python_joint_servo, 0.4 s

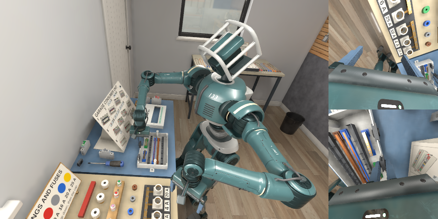R joints 87 24 -104 92 -94 74 1, 460 -71 63, 0 0 -100, 93 -36 0, 16. L joints 91 78 -86 113 -88 95 -115, 388 377 198, 0 1 -100, 51 -86 -1, 110. Torso joints 450. Base. Camera 618 659 847, -31 -75 -58, -94 34 6
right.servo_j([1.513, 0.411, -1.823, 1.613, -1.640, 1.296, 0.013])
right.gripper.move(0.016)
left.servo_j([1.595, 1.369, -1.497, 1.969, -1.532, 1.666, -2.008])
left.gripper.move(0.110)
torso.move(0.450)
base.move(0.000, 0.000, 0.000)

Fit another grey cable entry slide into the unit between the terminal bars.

right.servo_j([1.498, 0.405, -1.830, 1.599, -1.650, 1.283, 0.009])
right.gripper.move(0.000)
left.servo_j([1.595, 1.366, -1.497, 1.966, -1.532, 1.666, -2.010])
